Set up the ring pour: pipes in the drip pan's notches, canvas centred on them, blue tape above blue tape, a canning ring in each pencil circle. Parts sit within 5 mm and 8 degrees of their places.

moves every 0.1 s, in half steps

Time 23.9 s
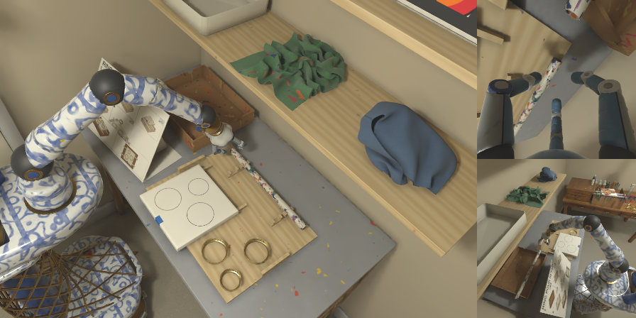C551 R515769483539587530569451553054t500464646i530517646m470518646e427669441

R560524440501502496500
R558524441
R548520449
R538516459502500498500
R522510476
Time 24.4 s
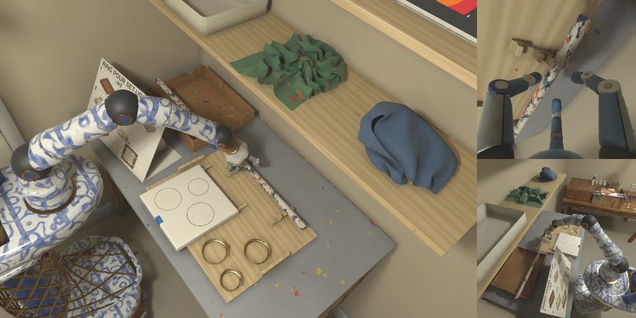C551 R529775469540586530569450552054t500464646i530517646m470518646e436678432

hold
hold
R500498500
hold
hold
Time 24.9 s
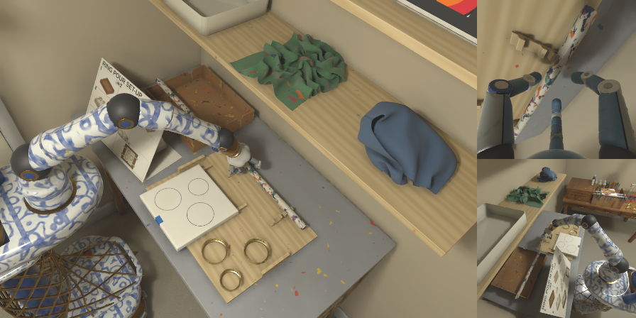C551 R530776468541586531569449552054t500464646i530517646m470518646e437679431

R500500500
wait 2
R516504481
R535510463
R548516447
R554516442
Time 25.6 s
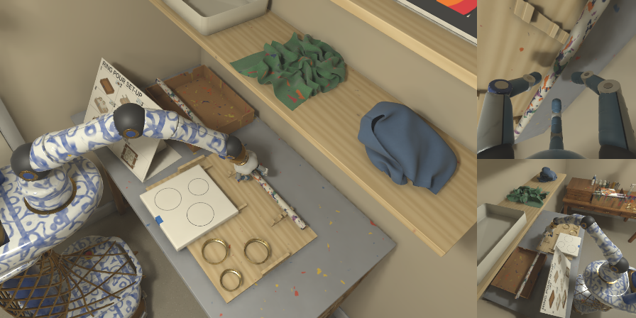C551 R537778460540586531569449552054t500464646i530517646m470518646e441685428

R553516444500502498500
R550520451
R539524472
R529526488
R520528502
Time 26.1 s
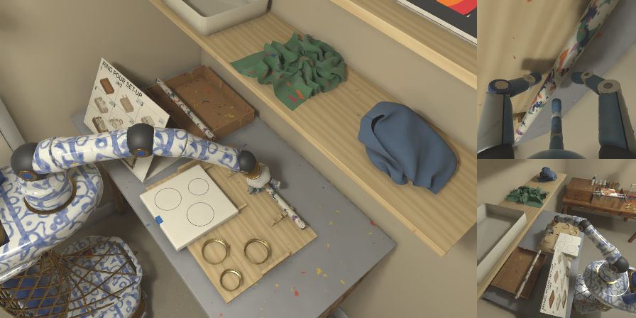C551 R548784452541586530569449551054t500464646i530517646m470518646e447699424

R515526507
R509516506
hold
Rt500497502
Rt500502502i495498500m504497500
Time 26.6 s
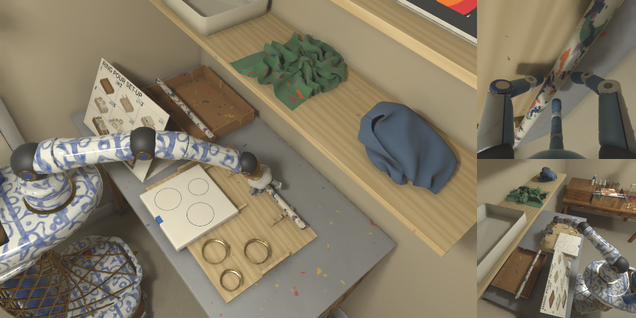C551 R549786452541586530569449551051t500469645i530517646m470518646e448704425

Rt500507501i491495500m509495500
Rt500509501i490494500m510494500
Rt500498501i494496500m507496500
R502502502t500499500i499499499m501500499
Rt500503498i497498497m503498497
